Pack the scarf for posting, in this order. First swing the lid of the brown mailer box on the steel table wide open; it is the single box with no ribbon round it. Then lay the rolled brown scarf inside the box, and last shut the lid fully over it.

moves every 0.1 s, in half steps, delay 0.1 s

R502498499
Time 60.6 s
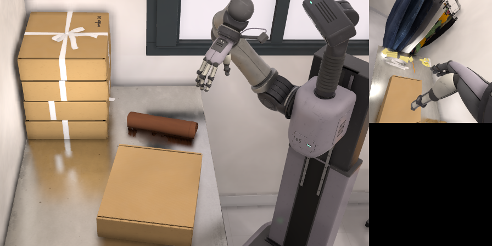C539 R535714563500600500435500424081t513490603i518589604m503590605r489590602e546721637

hold
Ri501500500r500491501
Rm501500500r500464495
Ri502500500m502500500r502446473
Rr502456456
Rr502479460
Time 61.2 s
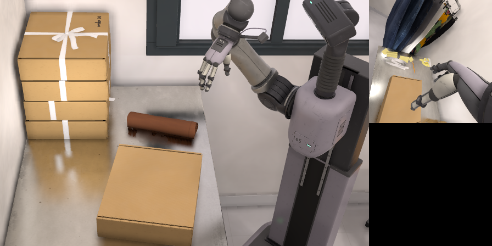C539 R535714563500600500435500424081t513490603i519589604m504590605r489554597e546720637

hold
hold
Rr500500497
R502494499
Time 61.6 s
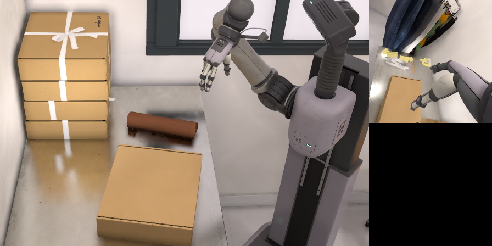C539 R535714563500600500435500424081t513489603i520589604m505590605r491533557e546720637

R502482499e500484502
R502464499e500464500
R502444499e500448500
R502432499e505438497
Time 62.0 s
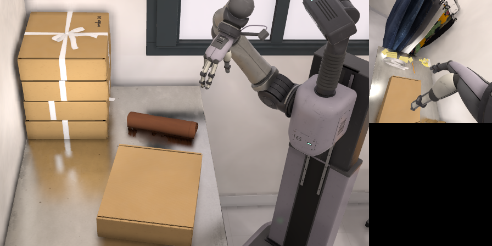C539 R535711563500600500435500424081t513489603i520589604m505590605r491533556e546718637

R502430499e505438497
R502436499e502440499
R502442499e500442500
R502444499e498444501
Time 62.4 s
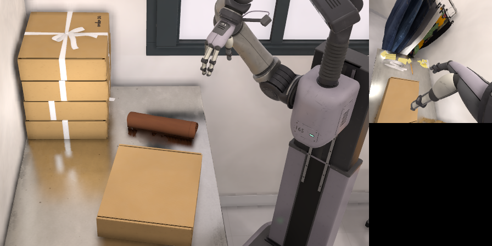C539 R535700563500600500435500424081t513489603i520589604m505590605r491533556e547709636

R502452500e494448507
R502466499e492462506
hold
R502494499
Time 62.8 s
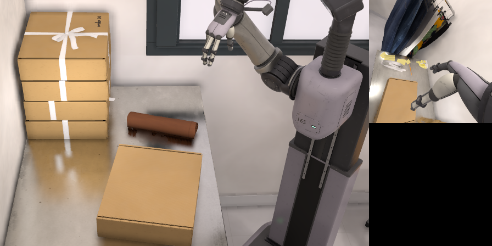C539 R535693563500600500435500424081t513489603i520589604m505590605r491533556e546700637

hold
hold
R506516500506492501500
R508536500514486501500
R510562502522476501500
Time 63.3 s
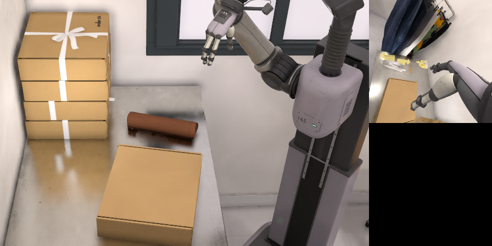C539 R535694563500600500436500423081t513489603i520589604m505590605r491533556e546699637

R510580502528470503500
R510590502532466502500
R512594503534464502500
R514596503534464502500e474530498
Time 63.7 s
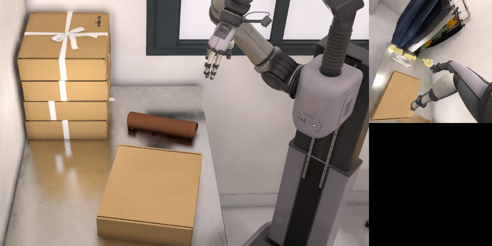C539 R536705564498599514447510416081t513489603i520589604m505590605r491533556e543703638

R514598503534462502500e474532496
R514596503534462502500e475530494
R514596503534462502500e479526493
R514596503534464504500e480524489
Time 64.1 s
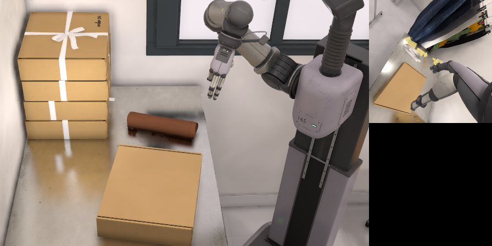C539 R537720565492595531465526410081t513489603i520589604m505590605r491533556e539707638

R514598503534464504500
R515598506534464504500
R515598506534464502500
R515598506534464502500
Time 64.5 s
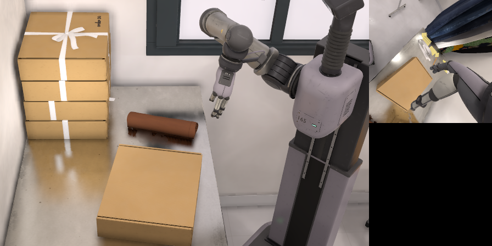C539 R539735567482587546482543411081t513489603i520589604m505590605r491533556e536711636

R515598506534462502500
R515598506534462502500e485524471
R515598506534462502500e486526467
R515598506534464502500e486526464
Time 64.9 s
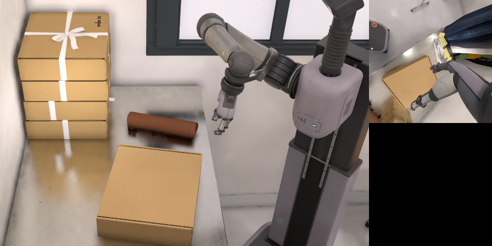C539 R540751568470577556499559419081t513489603i520589604m505590605r491533556e534714633

R513598505534464502500e489522460
R515598506534464502500e490522456
R515598508534464502500e491522454
R515598508532464504500e494524451
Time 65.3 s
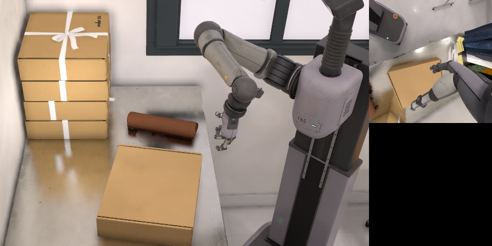C539 R542766569457565563513573433081t513489603i520589604m505590605r491533556e532718626

R515600508532462504500e495526447
R516600508532462504500e498530442
R516604508534464502500e500534436
R515614508532466502500e501544432
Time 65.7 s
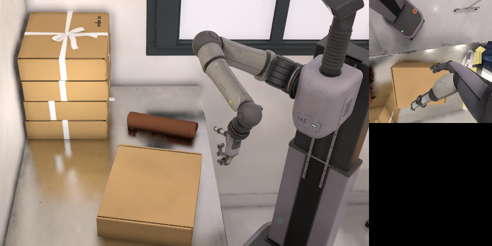C539 R543784571441551563524585454081t513489603i520589604m505590605r491533556e531723615

R512626509528470503500e501554430
R511638507522476501500e503562431
R507642506514482501500e503568439
R505644503508490500500e503574447
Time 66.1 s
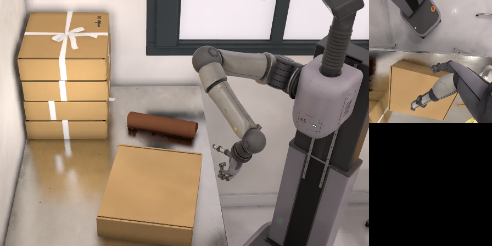C539 R544801572432541561529591470081t513489603i520589604m505590605r491533556e531729607

R503640503e506582452
R504622501e505572464
R504598501e507560471
R502562500
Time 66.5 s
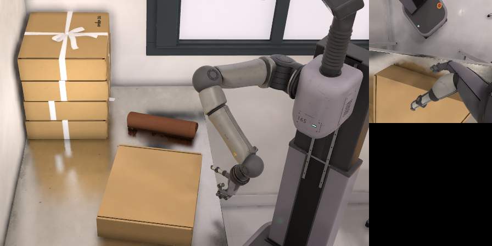C539 R545823572429539559530592475081t513489603i520589604m505590605r491533556e532741598

R502532500
hold
hold
hold
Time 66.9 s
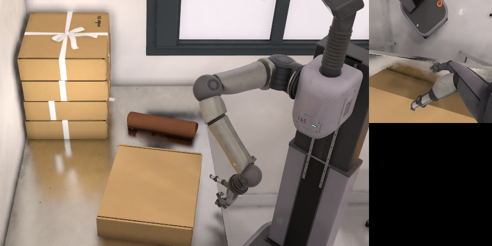C539 R545831572429539559530592475081t513489603i520589604m505590605r491533556e533746596

R502498500
hold
hold
R504496501
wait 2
R502498499
hold
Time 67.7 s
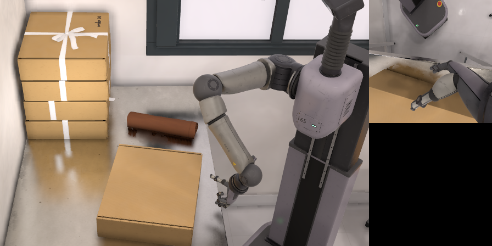C539 R545831572429539559530592475081t513489603i520589604m505590605r491533556e533746596

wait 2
R483504504t500501500i500499500m500499500
R461510509t500503501i500498501m500497500
R439516512t500505502i500495502
R431518513t500502501i500498501m500497500e484506531
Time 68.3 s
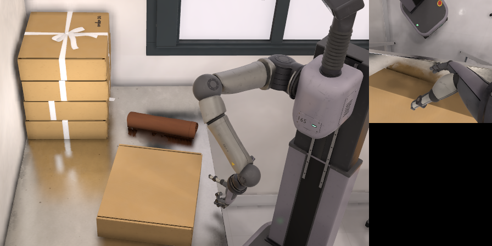C539 R543831573429539559530592475081t513491604i520588605m505589605r491533556e532746597

R437522513e484512531
R450526512
R469530507
R484530504
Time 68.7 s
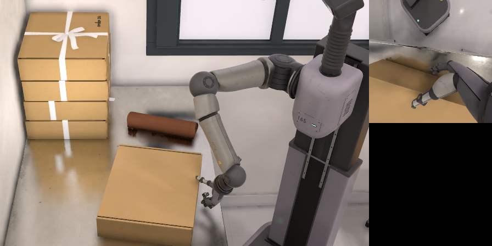C539 R533835575430539559530592475081t513493604i520586605m505586605r491533556e530747602

R496522501
hold
R502506500
Rt500504502m500499500
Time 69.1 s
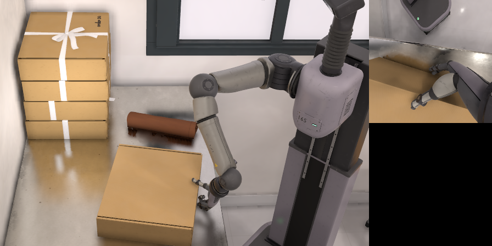C539 R531838575429539559530592475081t513491604i520584606m505583606r491533556e530749602

Rt500509502i500499500m500497500r500501498
Rm500498500r500500497
R500502502t500504501m500499500r500500499
R500500502t500499500i500501500m500501500r500499502
R500496502t500498499i500502499m500503500
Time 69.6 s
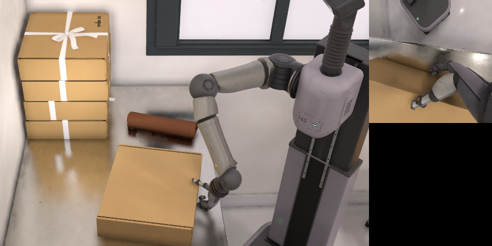C539 R531838575429540559530592474080t513490603i520583606m506581606r491533554e530749602

R500494502m500504500
R501492502i500502499
R502492500
R502492500m500502500
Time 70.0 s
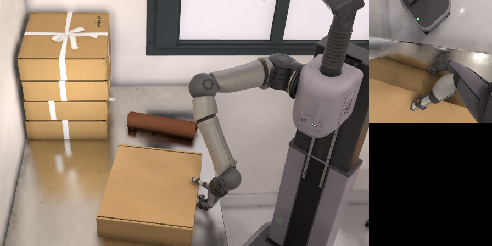C539 R530838575429539559530592475081t513489603i520582607m506585606r491533556e530749602

R500492500i500505499m500505500
R494494500i500506499r500501500
R487496501i500506498
R487498501t500503501i500501499m500499499
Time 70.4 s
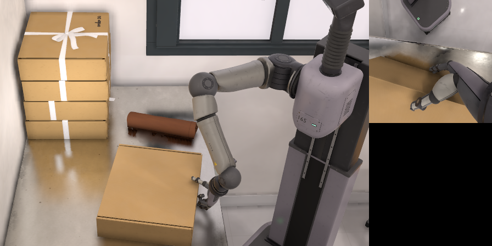C539 R530837575429539559530592475081t513489603i520586605m506589606r491534556e529748602

R492500500m499497500
Rt500506502m499499500
R500502500t500503501i501501499m499495500
Rt500505501m500499500
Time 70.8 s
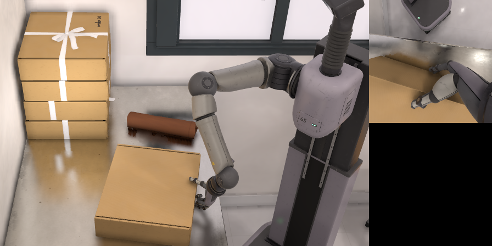C539 R528837575429539559530592475081t513493604i519583606m505589605r491534556e529748603

R502502500t500508502i500502500m500497501r500500499
R502502499t500511502i500501500m500496501r500500497
hold
Ri500499500
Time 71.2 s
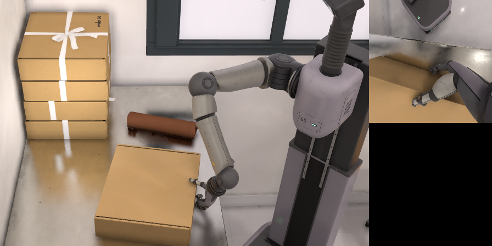C539 R528837575429539559530592475077t513495605i520584606m505587606r491534554e529748603

R500502500t500510501r500500498
Rr500500498
Rr500500498
Rr500500498
Rr500500498
Rt500513502i500498501m500495501r500501498
Rt500524501i500493501m500490500
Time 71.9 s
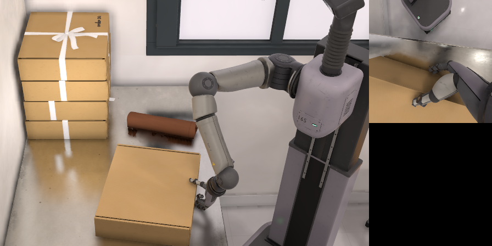C539 R528837575429539559530592475077t513495604i520582606m506586605r491534550e529748603

R502500500t501535499i499487502m499484500r500501499
R502500500500500498500t501535499r500501499
R504500499500500494500i499492501m499482500r500501498
R504500499499500489500t502534498i500496500m500480499
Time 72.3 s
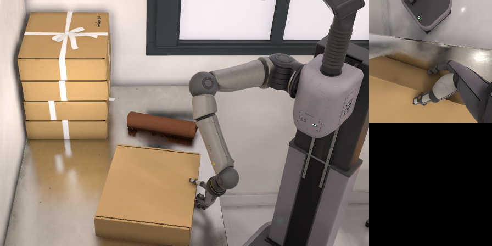C539 R528837575429539559530592475069t513497605i519571608m505587606r491536548e529748603

R505500497497500487500i500498500
R505500497497500487500
R507500498497500487500
R507500498495500486500
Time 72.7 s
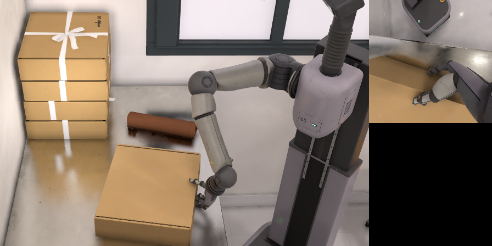C539 R529837575431542559534591476069t513497605i519570608m505588606r491536547e529748604

R506500500496500484500
R507498498494500482500
R509496498495500478500e488506532
R509496498495500472500e489504536
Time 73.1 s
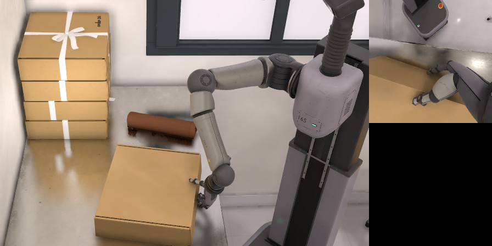C539 R529837575434547559540588475070t513497605i519571608m505588605r491536547e528747605

R511494499494500467500
R511494499492500465500
R511492499493500463500
R513490497493502463500
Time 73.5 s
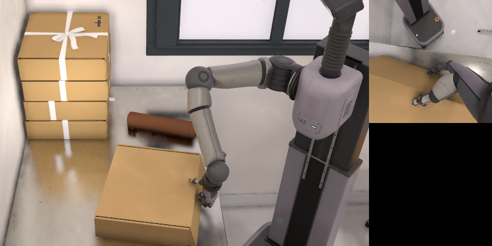C539 R531836575442558558553580474072t513496604i519571608m505590605r491536547e527748610

R517490496493502461500
R522490495491502461500
R530490495493502463500
R540492496494502467500
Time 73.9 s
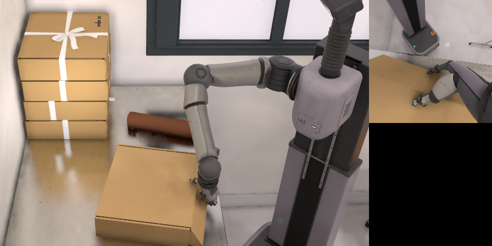C539 R533835575454569557568568472075t513495604i519572608m506591605r491536547e526748614

R553494495494502474500
R561498495t500535499i500498500
R561502497497500489500t500532499i500501500m500484500e498512500
R546506499t500525499i500503499m500492500e499512498
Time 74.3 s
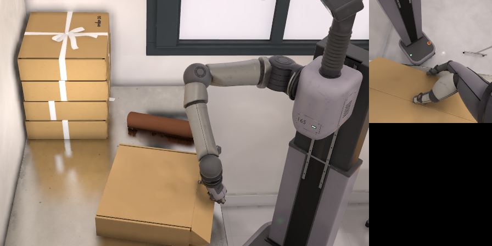C539 R541833573463575555575559470061t514501605i519569608m505580606r491536547e525748615

Rt500525499i500502500m500492500r500500501e500512502
Rt500526499
Rt500526498i500499500m500490499
Rt500528498i500498500m500489499
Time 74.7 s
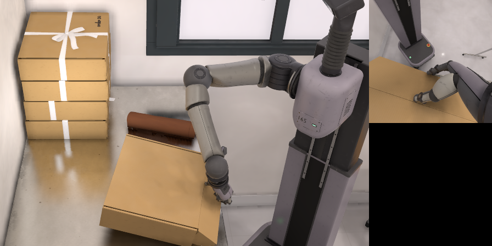C539 R545833573464575555576558470062t514502605i519571608m505581606r491536548e525750615

Rt500529498i500498500
R500504502t500530497i500498500m500487499
R495504503t500531497i500498500r500500499
R489504503
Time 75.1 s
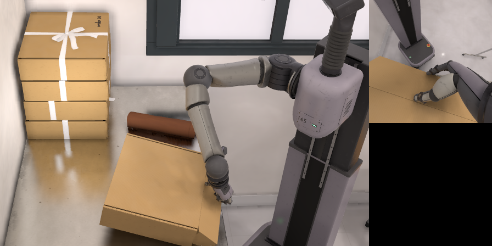C539 R545833573464575555576558470060t514503605i519568608m506582606r491536548e525750615

R487504503
R484504504
R484504504
R487506503
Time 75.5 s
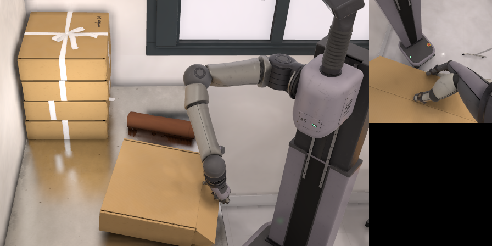C539 R543833573464575555576558470060t514503605i519568608m506582606r491536547e525749615

R493506502
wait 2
Rt500530497
Rt499521500i500505500m499492500r500499502
Rt498502501i501514499m499500500r500499504
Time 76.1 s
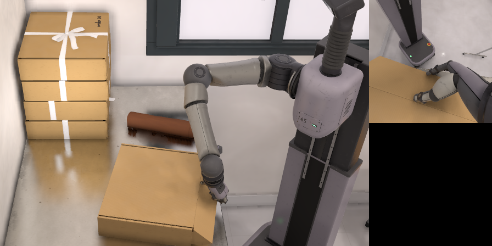C539 R541833573463575555576558470060t514502605i519568608m506582606r491536547e525749616

Rt498490499i501519497m500506500r500497506
Rt498488497i501515496m500508499r500498506
Rt498487496r500500505
Rt499490497r500501503
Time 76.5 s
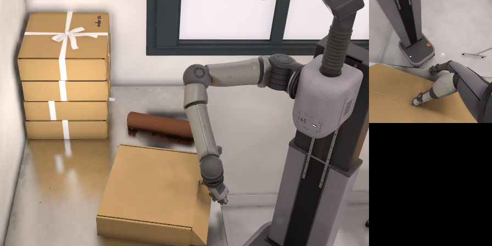C539 R541834574464576555576558470080t513493604i520585606m505587605r491533553e525750616

Rt501493498
Rt500499500
Rt500503501
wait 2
R505500497504500509500
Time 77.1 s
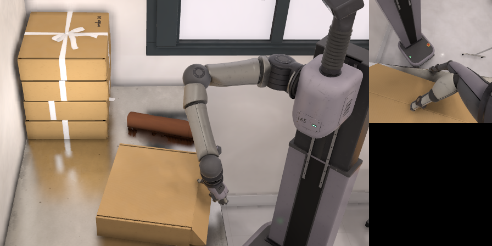C539 R541834574465576555576557470081t513489603i520585606m505589605r491534555e525750616

R507500496510498519500
R510500492515494531500
R511500490519492538500
R511500488520492542500
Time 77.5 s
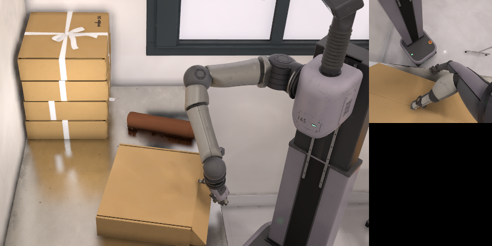C539 R541834573459571557572564473081t513490603i520585606m505589605r491534555e526749612

R513502489522492545500
R513502489521492547500
R513502489521492547500e540510421
R509502490519492546500
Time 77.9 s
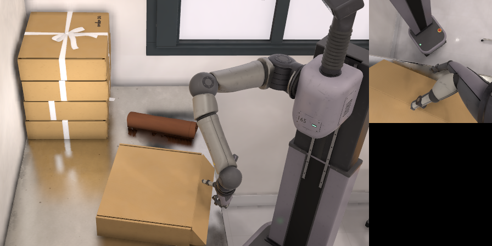C539 R543834572442552562556581484081t513490603i520585606m505589605r491534555e531747600

R506504491517494546500t500501500i500503499m500499500
R501508496513496545500
R494510499510498544500i500502499
R492510500506500543500
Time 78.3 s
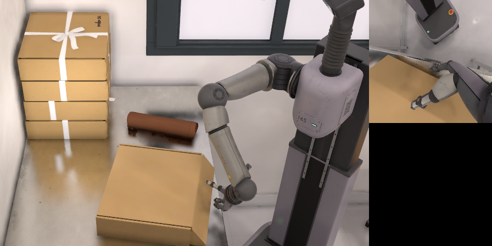C539 R543834570428527564531595496081t513491603i520586605m505588605r491534555e539750587

R494506500504500540500
R504486501504500534500
R515466500504500526500m500499501e518488480
R521446499501500519500m500498501
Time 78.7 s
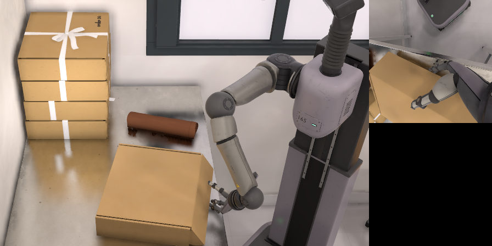C539 R542834571425511565513599498081t513491603i520584606m506589605r491534555e543752582

R521434497501500513500
R513424499500500508500e496452507
R504412499m499497501
R496394501501500502500m499497500e498416518
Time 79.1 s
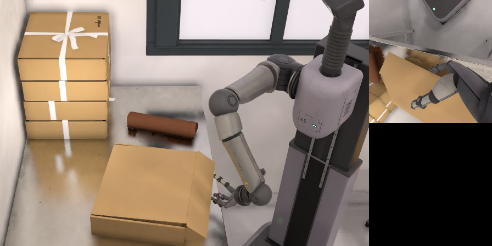C539 R544825570424504565504600499081t513491603i520584606m506589605r491534555e544747581

R493374502e502396525
R489360503501498502500e515374531
R484354504500496500500e513376545
R476354506500490500500e519374556
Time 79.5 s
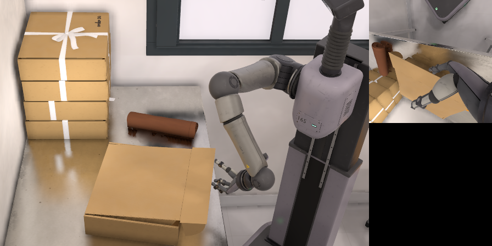C539 R543807570424503564503600499081t513491603i520584606m505586605r491534555e544732585

R467356508500486500500m500501500e520382569
R456358510500482500500
R450360512500480498500e518402591
R439364512499478498500e518412599
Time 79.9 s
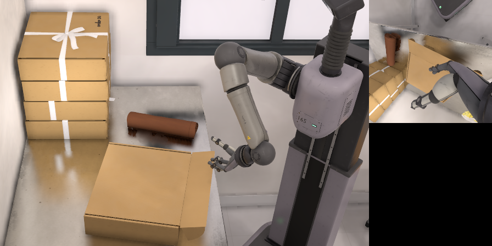C539 R538784571420504559504600499081t513491603i520584606m505587605r491534555e547712595

R433368514499478496500e513430604
R422374513499478496500e502450608
R416380516499478496500e494470606
R405386515498478493500e489484602
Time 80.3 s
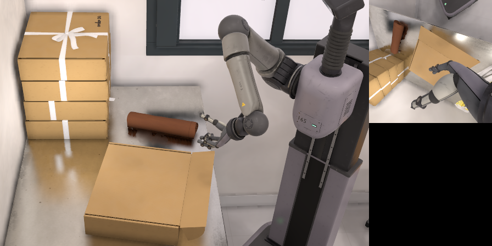C539 R527763573413506549507600499081t513491603i520584606m505587605r491534555e548700611

R399390516498478493500e486494596
R393398516496478491500
R388406517496476491500e477518577
R382414518496476491500e474526563
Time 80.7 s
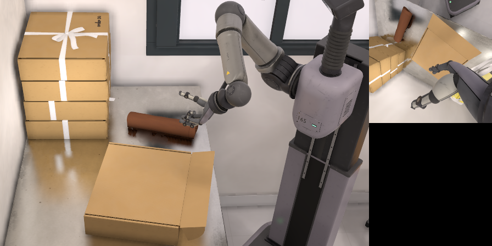C539 R511746575408511538511599498081t513491603i520584606m505587605r491534555e547698627

R380422519497478489500e475528549
R386434519496480491500
R397446517498482493500
R408460514497484495500
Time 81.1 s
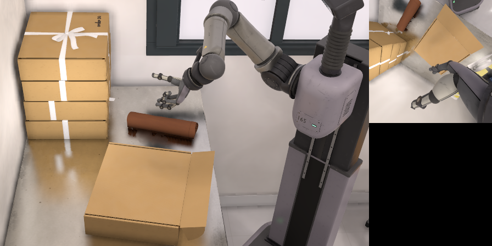C539 R492734578405518527518598497081t513491603i520585606m505587605r491534555e543702635

R417468512497486495500
R423474511497488495500
R425476510497488495500
R429478511497488497500
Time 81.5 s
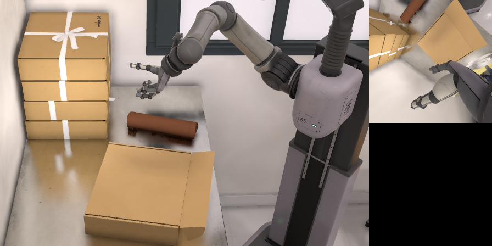C539 R478728580404522519521598497081t513491603i520585606m505587605r491534555e541704637

R438480509499490498500
R457484506
R479490503500496500500
hold
